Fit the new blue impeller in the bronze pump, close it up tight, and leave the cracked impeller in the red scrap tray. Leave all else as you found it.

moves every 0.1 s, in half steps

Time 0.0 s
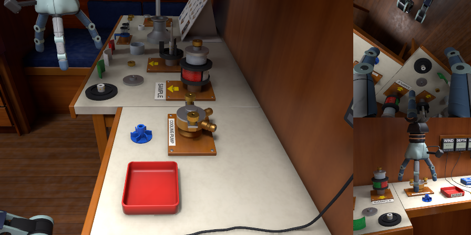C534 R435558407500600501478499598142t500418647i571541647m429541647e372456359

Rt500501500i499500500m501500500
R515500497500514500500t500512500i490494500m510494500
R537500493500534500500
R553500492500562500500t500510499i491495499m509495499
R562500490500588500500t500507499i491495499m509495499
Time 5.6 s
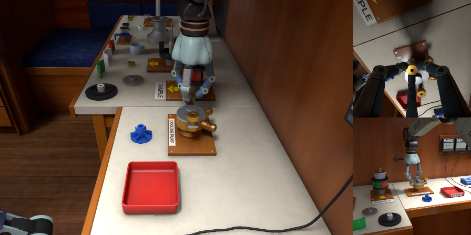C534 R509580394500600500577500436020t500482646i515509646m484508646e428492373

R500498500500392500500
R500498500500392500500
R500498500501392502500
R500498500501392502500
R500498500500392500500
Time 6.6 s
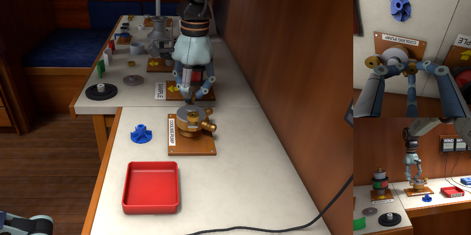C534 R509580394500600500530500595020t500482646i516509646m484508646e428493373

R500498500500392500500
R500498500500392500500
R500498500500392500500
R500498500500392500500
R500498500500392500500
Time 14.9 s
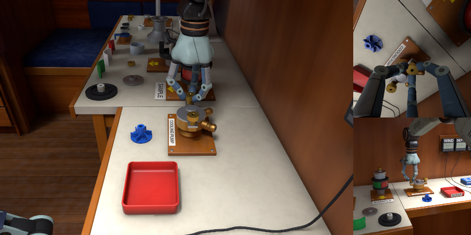C534 R509580394500600500594500533020t500483646i515510646m484509646e428492373

R498498501500392500500
R498498501500392500500
R498498501501392502500
R498498501501392502500
R498498501500392500500
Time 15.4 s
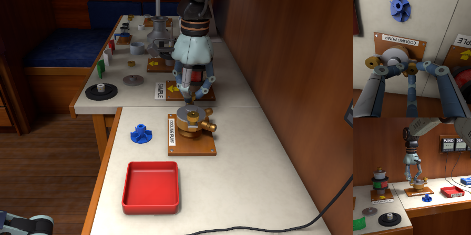C534 R509580394500600500530500595020t500482646i515509646m484509646e428492373

R498498501500392500500i486489492
R498498501500392500500
R498498501500392500500
R498498501500392500500
R498498501501392502500
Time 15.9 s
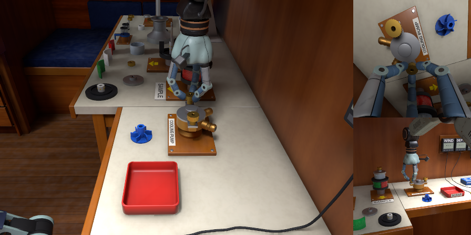C534 R509580394500600500426500568020t500482646i516509646m485508646e427492373

R498498501501394502500
R500498500500394500500
R500498500500400500500
R498498501500438500500
R500498500500478500500
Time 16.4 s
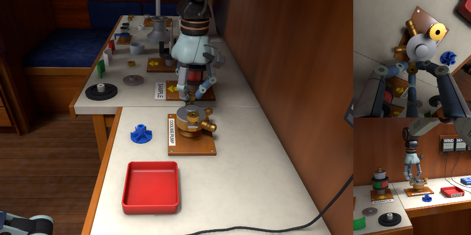C534 R509580394500600500400500496020t500482646i516508646m485508646e428493373

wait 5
R500496500
hold
hold
Rt500510496i489493494m511494495
R500496500500510500500t500503498i496497498m504498498
R500498500500548500500t500499500i501500500m499500500
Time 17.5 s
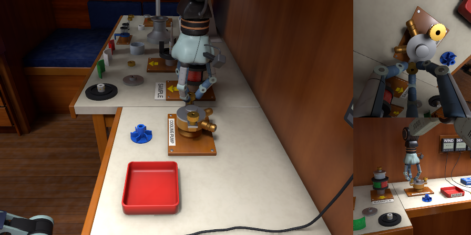C534 R509579394500600500400500498020t500482646i517509646m485509646e428493373

R500498500500588500500t500497500i503502500m497501500
R499498498500606500500t500497500m497501500
R497500500500610500500
R498500501499608498500i501501500
R501500502500608500500t500499500i501501500m498501500
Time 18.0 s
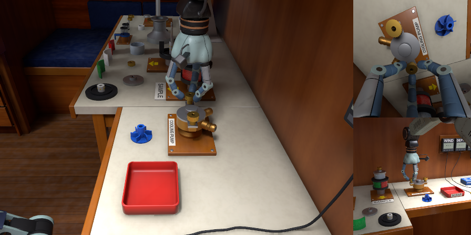C534 R509579394501600500441500581027t500478646i520510646m482511646e427492373

R500500500500610500500t500499500
R500502500498608501500
R500500500500608500500
R500500500500610500500
R500500500500610500500
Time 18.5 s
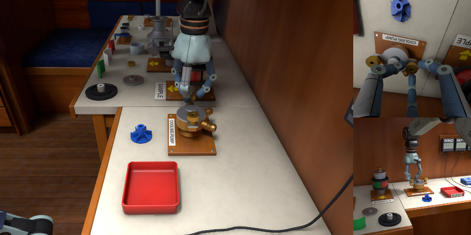C534 R509579394500600500539500592030t500477646i520511646m480512646e427492373

R500502500500610500500
R500500500500610500500
R500498500500612500500
R500500500500610500500
R500500500500610500500
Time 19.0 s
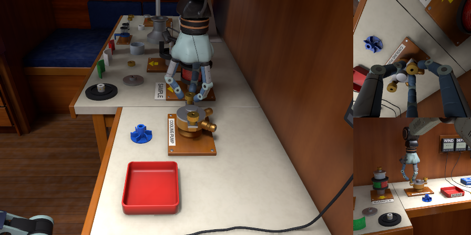C534 R509579394500600500599500511030t500477646i520511646m480512646e427492373

R500500500500610500500
R500500500500610500500
R500500500500608500500
R500500500498610501500
R500500500498610501500
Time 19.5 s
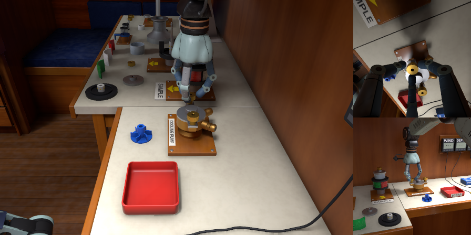C534 R509579394500600500560500420030t500477646i520511646m480512646e428492373

R500500500499610498500
R500500500499610498500
R500500500500608500500
R500500500500608500500
R500500500499610498500
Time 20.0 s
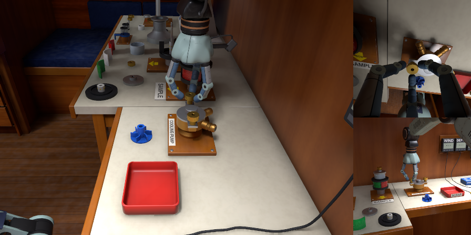C534 R509579394500600500460500408030t500477646i520511646m480512646e428492373

R500500500499610498500
R500500500500602500500
R500500500500564500500
hold
hold
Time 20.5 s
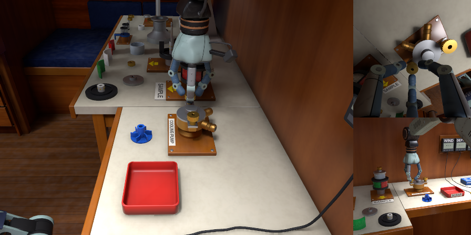C534 R509579394500600500411501455030t500477646i520511646m480512646e427492373

R500500500500500500500
hold
Rt500505500i496498500m504498500
hold
R500502500500498500500t500505500i496498500m504498500
Rt500499500i496498500m504497500
R500502500498496501500t500501500i499500500m500499500
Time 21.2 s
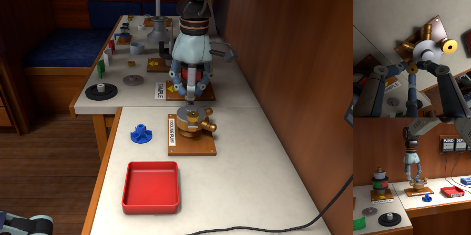C534 R509579394501600500411501455023t500481647i517510647m484510647e427492373

R500502500498488501500t500506498i493496497m506496497
R500502500500474500500t500512495i488493493m512494493
R500502500501442502500t500514494i484490491m516492491
R500502500501410502500t500511495i487491493m513493493
R500500500502396499500t500510495i489492494m511495494
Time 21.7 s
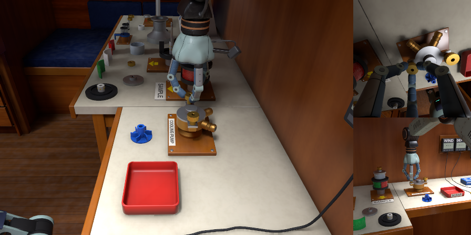C534 R509579394500600500438500421020t500482646i516509646m485509646e428493373

R500500500502392499500t500511495i487491493m513493493
R500500500500392500500t500512494i486490492m515492492
R500500500500392500500i485490491
R500500500501392502500
R500500500501394502500
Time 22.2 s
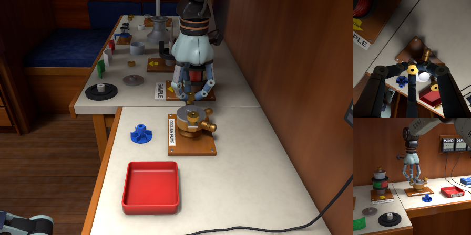C534 R509579394500600500536500407020t500483646i516509646m485509646e428492373

R500500500500394500500
R500500500500392500500
R500500500500392500500
R500500500501392502500
R500500500501392502500
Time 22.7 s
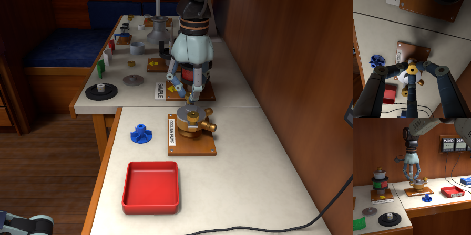C534 R509579394500600500598500482020t500483646i516510646m484509646e428492373

R501500502500392500500
R500500500500392500500i486489492m516493492
R500500500500392500500
R500500500501394502500
R500500500501390502500
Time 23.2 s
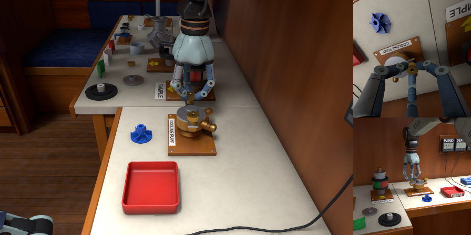C534 R509579394500600500566500575020t500482646i516509646m485509646e428493373

R500500500500392500500
R498500501500394500500
R498500501500390500500
R498500501500392500500
R498500501501392502500
